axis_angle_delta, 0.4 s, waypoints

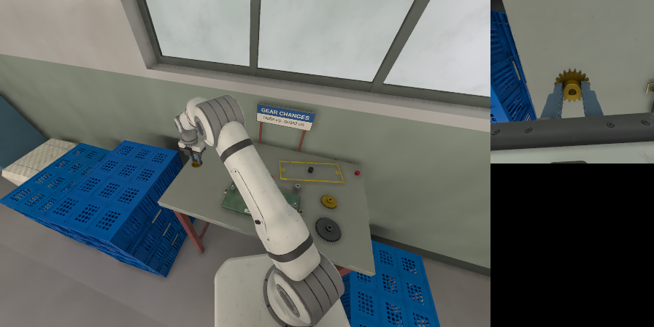R 639 312 99, 0 0 -100, -43 -90 0, 25. Base. Camera 2 141 753, 67 -8 -74, -11 -99 0

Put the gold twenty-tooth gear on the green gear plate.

position: -8.8 -12.2 1.0; rotation: -0.56 0.83 0.02 0.3; gripper: 0.0
base: 0.0 0.0 0.0
